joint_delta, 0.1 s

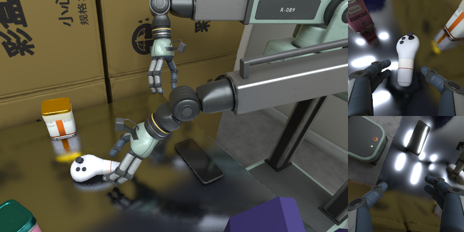R joints 25 87 137 25 -93 -53, 575 -298 124, 8 43 -90, 87 42 27, 79, tips 0 -49 146, 12 48 147, -12 48 147. L joints -22 76 252 0 -34 92, 807 -137 34, 62 -25 -75, -35 -94 3, 63, tips 0 41 145, 12 -40 147, -12 -39 147. Torso joints 616. Camera 885 238 466, -44 -67 -59, -86 50 8

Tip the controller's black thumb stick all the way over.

R500500500500500500501t500500500i500500500m500500500 L501523472501477499506t500503500i500497500m500496500
